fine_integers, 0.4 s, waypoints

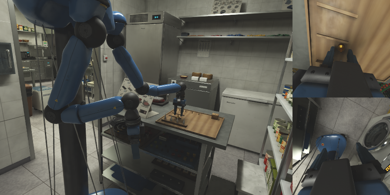R 269 -215 963, 15 0 -99, 8 -100 1, 94. L 552 408 914, 0 0 -100, 90 -43 0, 42. Base. Camera 315 -873 1383, -2 96 -26, 100 4 5
26857,-21549,96338,31258,1198,2362,9400,55215,40824,91404,-26530,-16791,51,4236,0,0,0

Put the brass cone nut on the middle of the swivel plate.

26869,-21554,96336,31258,1198,2362,9400,55225,40924,88528,-26532,-16793,25,4276,-11,2,1
